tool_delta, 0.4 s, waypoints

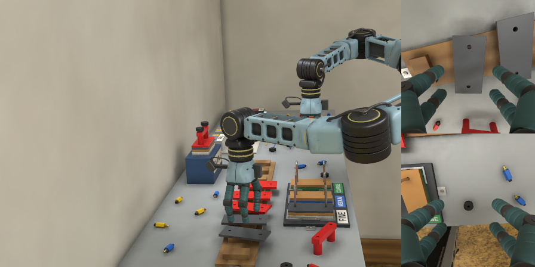R 324 463 1739, 0 100 0, 23 0 97, 61, tips 19 -38 131, 19 39 131, -19 38 131, -19 -39 131. L 72 514 1274, 0 100 0, 41 0 91, 62, tips 19 39 131, 19 -39 131, -19 -39 131, -19 39 131. Base. Camera 596, -2 24 97, 100 6 0

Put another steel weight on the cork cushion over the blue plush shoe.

R500500500t500500500i500499500m500499500r500500500 L501501553500501501501i500500500m500501500r500500500
